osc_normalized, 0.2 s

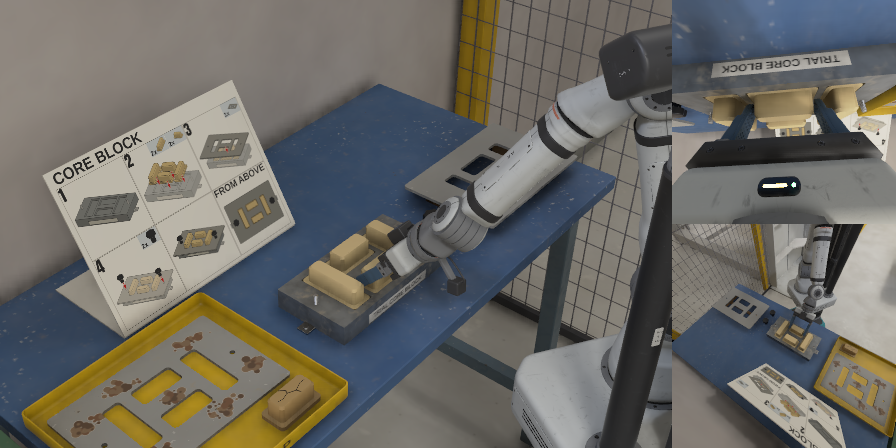R 337 385 60, 58 36 -73, -53 85 0, 84. Base. Camera -894 849 1124, 77 -24 -59, -30 -95 -1

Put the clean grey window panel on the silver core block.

[-0.003, 0.001, 0.129, 0.000, 0.000, 0.000, -0.53, 0.000, 0.000, 0.000]
